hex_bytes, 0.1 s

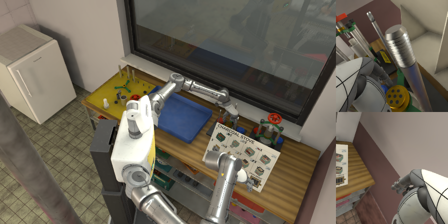R 296 1152 606, 0 100 0, 100 0 -9, 104, tips 9 -10 133, 25 112 135, 6 113 135, -11 113 131. L 430 1523 1275, -10 99 -13, -80 0 59, 42, tips 12 -10 134, 17 -91 136, 7 -47 77, -11 -44 68. Base. Camera 2407, -1 74 67, 100 1 0

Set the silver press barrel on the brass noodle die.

80080080080080080000080080080080080080080080080080080080080A7FE7BE80080080097980080080080080080080180380D80080680F800800800
